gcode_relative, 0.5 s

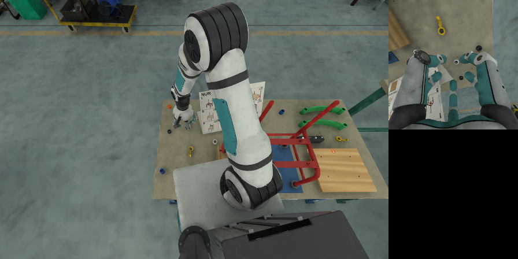R 481 127 227, -1 -1 -100, 99 11 -1, 55, tips 0 -36 147, 33 -11 147, 21 28 147, -20 29 147, -33 -10 147. Base. Head -12 62. Camera 5 174 1033, 46 -10 -88, -21 -98 0

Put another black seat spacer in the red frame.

G91 G1 X49.8 Y67.5 Z-85.9 A0.0 B0.0 C0.0 S55.7
M100 (index) 0.8 0.0 -1.0
M100 (middle) 0.9 1.0 -0.9
M100 (ring) -1.0 -0.2 0.0
M100 (little) -0.8 -1.1 -1.0
